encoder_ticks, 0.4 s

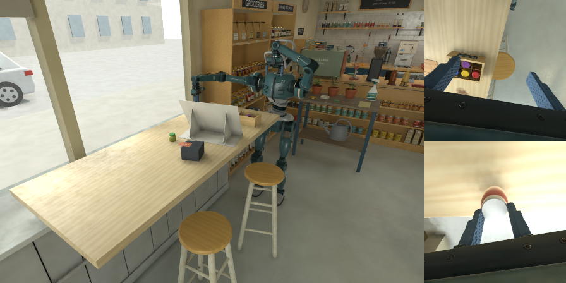R joints 110 69 -109 57 96 -93 65, 460 -600 1110, 1 1 -100, 98 20 1, 40. L joints 131 19 -71 92 -45 115 -90, 285 44 1393, 0 0 -100, 0 100 0, 110. Torso joints 484. Base. Camera 2158 745 1739, -74 -51 -43, -56 83 -1
3301,2837,808,2697,3145,987,2788,40,3541,2261,1236,3090,1531,3357,1025,110,484,0,0,2048

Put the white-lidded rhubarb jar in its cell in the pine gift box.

3363,2860,815,2957,3152,948,2714,30,3540,2262,1237,3092,1531,3356,1026,110,484,0,0,2048
